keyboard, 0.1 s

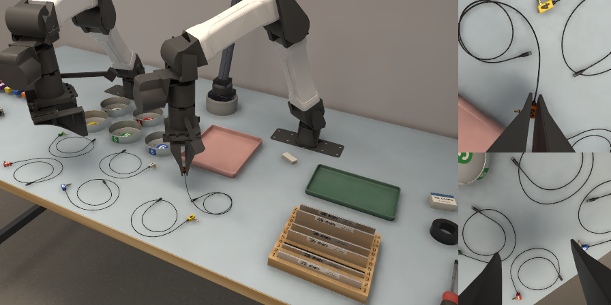R -328 463 788, 2 100 4, 49 2 -87, 75. L -78 513 686, -1 100 -1, -98 -1 -18, 7. Camera 1378, 2 56 83, 100 -4 0

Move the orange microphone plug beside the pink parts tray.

L> d13 f10 w10 e1 l1 x7
